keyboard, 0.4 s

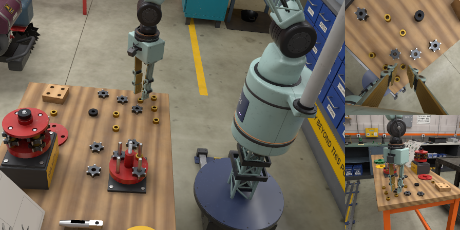R -9 867 1199, 0 100 -1, -67 1 74, 37. Camera 924, 8 63 77, 99 -13 0

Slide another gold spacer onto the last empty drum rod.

> f9
